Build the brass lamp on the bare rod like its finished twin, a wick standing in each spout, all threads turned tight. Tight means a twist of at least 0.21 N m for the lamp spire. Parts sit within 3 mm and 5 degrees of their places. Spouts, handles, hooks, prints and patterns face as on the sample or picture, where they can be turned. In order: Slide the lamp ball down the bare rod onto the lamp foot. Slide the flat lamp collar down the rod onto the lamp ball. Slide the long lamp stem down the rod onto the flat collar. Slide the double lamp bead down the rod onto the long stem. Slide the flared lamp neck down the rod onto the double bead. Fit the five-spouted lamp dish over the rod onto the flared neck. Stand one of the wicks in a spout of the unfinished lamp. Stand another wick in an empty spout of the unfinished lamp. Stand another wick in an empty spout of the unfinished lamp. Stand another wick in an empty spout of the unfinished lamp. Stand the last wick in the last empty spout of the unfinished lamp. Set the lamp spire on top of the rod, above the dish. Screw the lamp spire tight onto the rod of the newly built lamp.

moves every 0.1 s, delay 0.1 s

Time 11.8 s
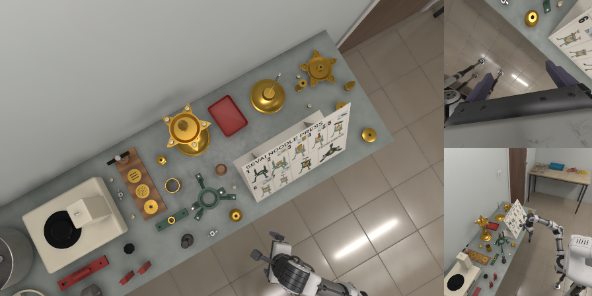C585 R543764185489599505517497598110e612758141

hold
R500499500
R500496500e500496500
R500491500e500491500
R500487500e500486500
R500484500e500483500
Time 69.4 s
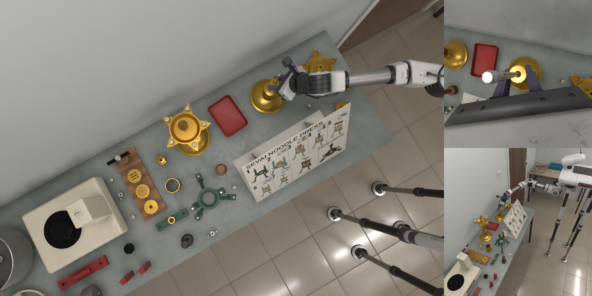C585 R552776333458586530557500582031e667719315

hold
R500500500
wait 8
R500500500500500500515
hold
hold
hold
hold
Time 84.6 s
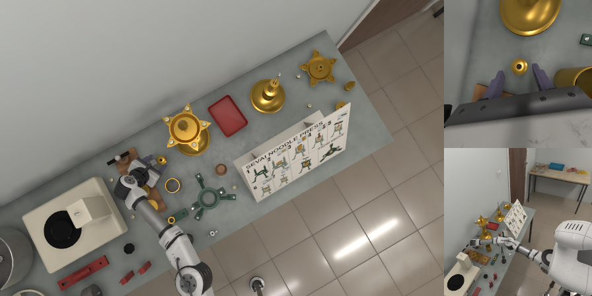C585 R444807263529586542582500443058e483736171

R505523505
R504521505
R502517503
R501511502
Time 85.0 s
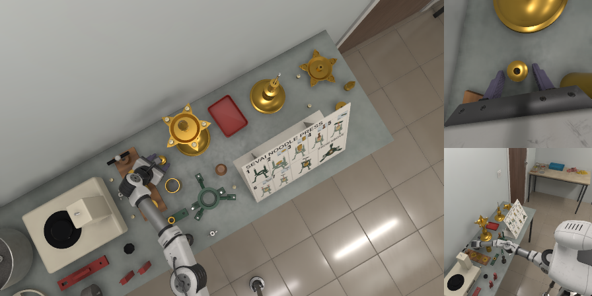C585 R445815265529586542582500443058e478743169

R502512502
hold
hold
R501509502
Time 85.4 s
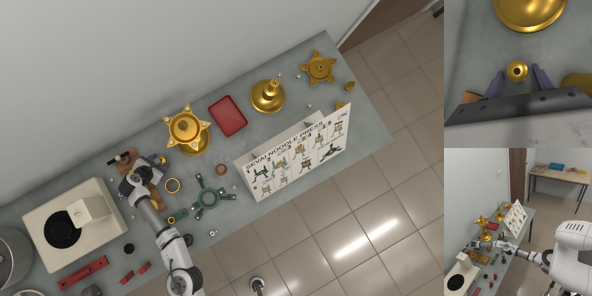C585 R445815265530586542582499443058e476743168

R501505502
R500502502
R500499502
R500497502
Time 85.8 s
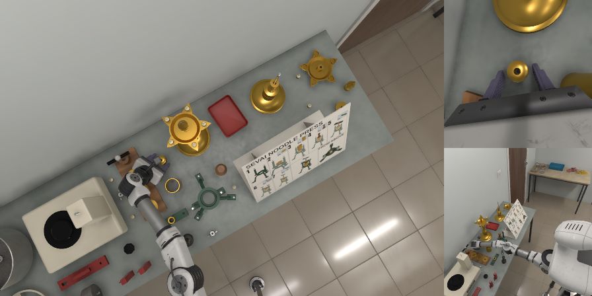C585 R445815265530586541582499443058e477743168

R500496501
hold
R500499500
hold
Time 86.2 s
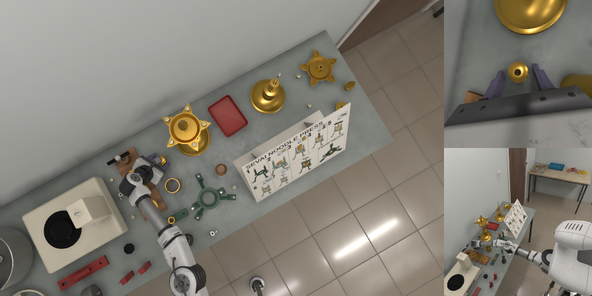C585 R445814266529586542582500443058e478742169

hold
R500500500500500500469
hold
hold
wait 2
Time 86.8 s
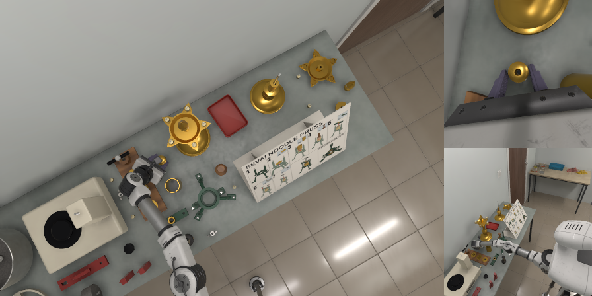C585 R445814266529586542582500443039e478742169

hold
R499496499
R498489498
R496478496500499500500
R494467492500498500500
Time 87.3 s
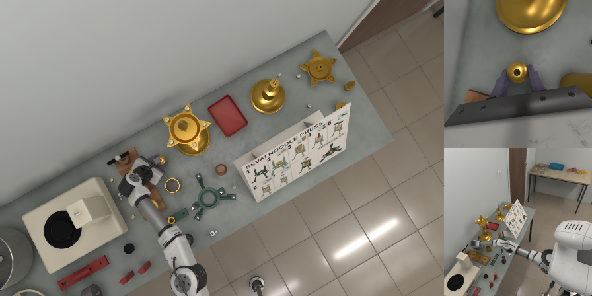C585 R445811265529586542582500443038e481739170

R489460485501495500500
R485459476501491500500
R482460468501487500500
R480461464501484500500
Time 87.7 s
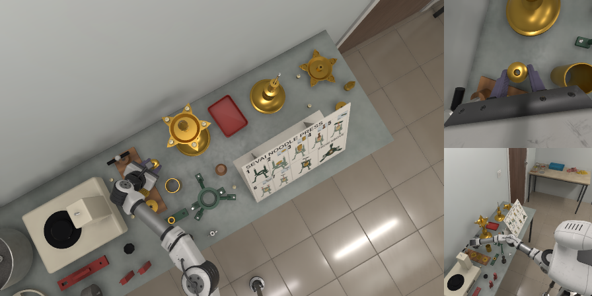C585 R441798259526585545586500449038e490729173

R479461463502482500500
R480461463502482500500
R483459463502482500500
R486458463502481499500
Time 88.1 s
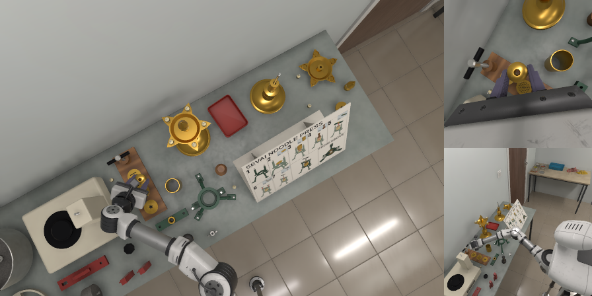C585 R432781242514584553597500474038e505713174

R487457463502480500500
R487457463501480500500
R486458462501481500500
R483460461500481500500
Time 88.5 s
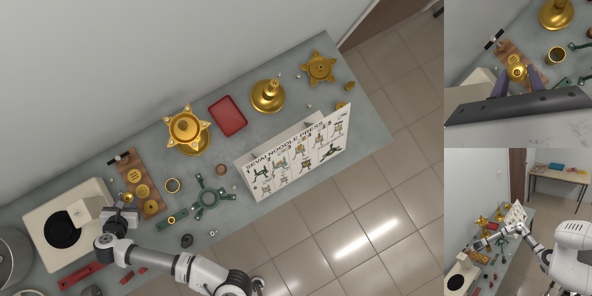C585 R426764227499583556600500502038e514702171

R480463460499481500500
R477466460498481500500
R475470461498483500500e497493498
R476474464497485499500e492504502
